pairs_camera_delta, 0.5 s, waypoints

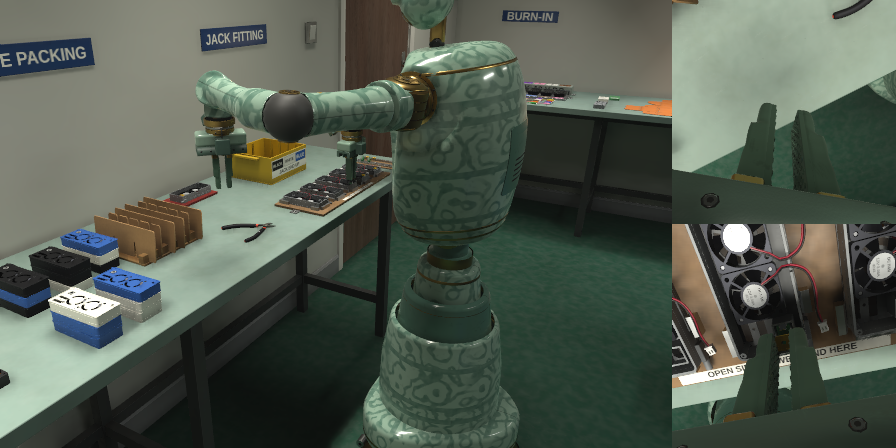R 49 -158 1824, -1 92 39, 50 -34 80, 10. L -262 -97 1306, -1 92 39, 96 -10 27, 13. Base. Camera 607, 0 -92 -38

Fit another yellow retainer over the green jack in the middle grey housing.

R: position x=+0 y=+7 z=+4 rotation rx=+0.4 ry=+0.5 rz=+0.3 grip=-9 | L: position x=+0 y=+0 z=+0 | base forward=+0 left=+0 turn_left=+0.0
